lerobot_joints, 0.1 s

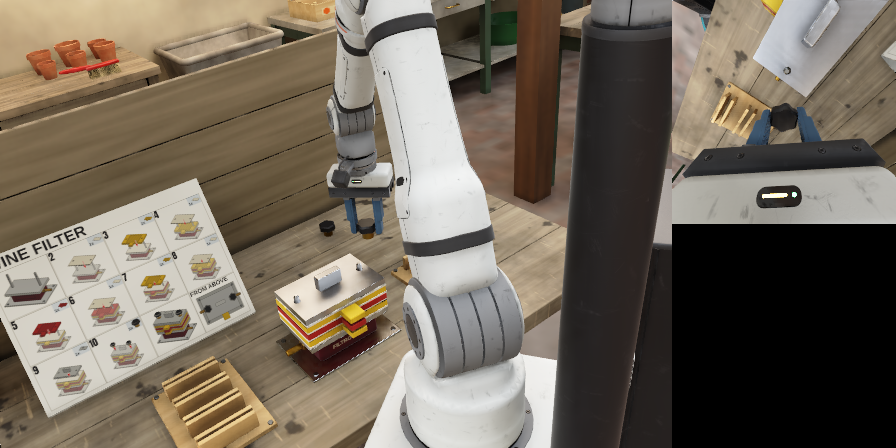R joints 54 22 120 0 40 -151, 320 -356 186, -1 1 -100, 99 13 -1, 37. Torso joints 565. Base. Camera -66 512 771, 39 -76 -52, -91 -38 -14
{"j1.pos": 53.7, "j2.pos": 21.5, "j3.pos": 119.5, "j4.pos": -0.5, "j5.pos": 39.7, "j6.pos": -151.0, "grip.pos": 33, "t1.pos": 565.0, "forward.pos": 0.0, "left.pos": 0.0, "turn_left.pos": 0.0}

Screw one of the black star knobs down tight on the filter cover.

{"j1.pos": 50.8, "j2.pos": 17.3, "j3.pos": 125.8, "j4.pos": 0.1, "j5.pos": 37.3, "j6.pos": -157.7, "grip.pos": 25, "t1.pos": 565.0, "forward.pos": 0.0, "left.pos": 0.0, "turn_left.pos": 0.0}
